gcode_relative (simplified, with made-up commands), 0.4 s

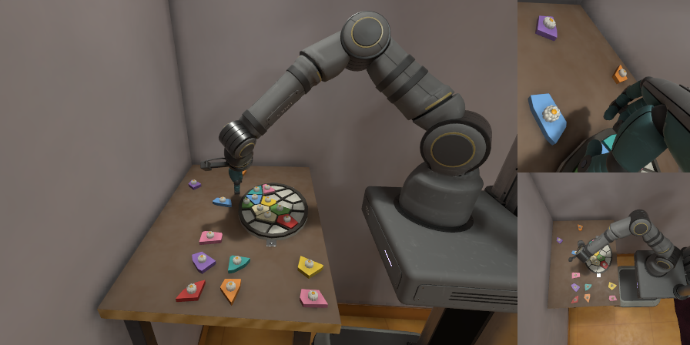R 512 -119 899, -1 -1 -100, 17 -99 1, 17, tips 14 18 90, 14 60 91, 5 37 61. Base. Camera 383 513 1289, 9 -88 -47, -99 -10 -1

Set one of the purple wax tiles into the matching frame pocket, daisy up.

G91 G1 X81.0 Y-45.7 Z0.8 A0.2 B-0.1 C16.3 S17.0
M100 (thumb) -0.2 1.8 -0.7
